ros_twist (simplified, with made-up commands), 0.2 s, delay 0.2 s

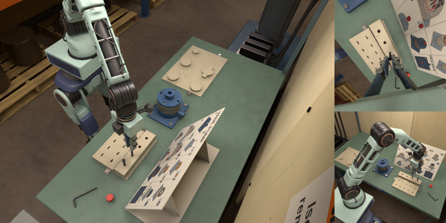R 477 -259 123, 1 0 -100, 98 -22 1, 12. Base. Camera 809 -616 924, -29 55 -78, 86 51 4

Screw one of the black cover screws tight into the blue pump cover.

twist: {linear: {x: 0.012, y: 0.135, z: 0.101}, angular: {x: 0.02, y: 0.00, z: 0.61}}
gripper: {position: 0.000}
cmd_vel: {linear: {x: 0.000, y: 0.000}, angular: {z: 0.00}}
